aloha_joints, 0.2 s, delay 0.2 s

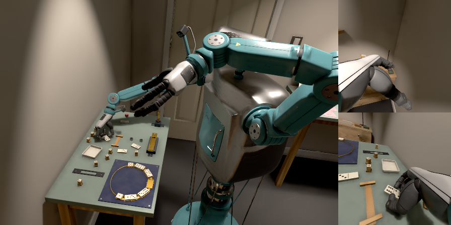R joints 59 42 -65 49 114 -49 -38, 574 -309 5, -17 35 -92, 90 44 0, 10, tips 18 29 107, 18 63 108, 7 44 69. L joints 9 146 31 116 91 -64 147, 493 276 583, 77 -25 -59, -33 -94 -3, 96, tips 15 12 123, 21 -106 124, 4 -106 125. Torso joints 319. Base. Camera 585 785 863, -26 -81 -52, -96 25 9
[0.161, 2.554, 0.539, 2.025, 1.587, -1.122, 2.557, 1.00, 0.015, 0.012, 0.123, 0.021, -0.106, 0.124, 0.004, -0.106, 0.125, 1.025, 0.739, -1.129, 0.847, 1.986, -0.860, -0.655, 0.10, 0.018, 0.029, 0.107, 0.018, 0.063, 0.108, 0.007, 0.044, 0.069, 0.319, 0.000, 0.000, 0.000]

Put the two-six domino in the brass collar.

[0.161, 2.554, 0.539, 2.025, 1.587, -1.122, 2.557, 1.00, 0.015, 0.012, 0.123, 0.021, -0.106, 0.124, 0.004, -0.106, 0.125, 1.114, 0.921, -1.321, 1.303, 1.791, -0.666, -0.143, 0.00, 0.018, 0.032, 0.105, 0.019, 0.058, 0.106, 0.007, 0.044, 0.066, 0.319, 0.000, 0.000, 0.000]
